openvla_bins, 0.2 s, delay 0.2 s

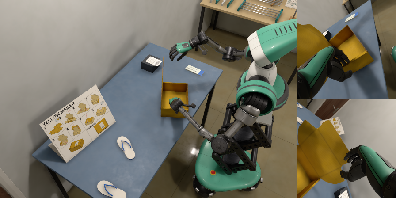R 178 -266 1752, -41 53 74, -86 4 -50, 34, tips 15 22 125, 21 72 125, 4 72 126, -13 71 122, -27 74 109. L 190 71 1769, 0 61 79, -8 79 -61, 26, tips 15 -27 124, 21 -67 125, 4 -67 125, -13 -68 122, -28 -70 109. Base. Camera 1462, 0 -67 -74

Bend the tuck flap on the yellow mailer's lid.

113 125 116 127 146 151 92 128 128 128 128 128 128 128 128 128 128 128 128 128 128 128 128 128 128 128 128 128 79 128 128 128 128 128 128 128 128 128 128 128 128 128 128 128 128 128 128
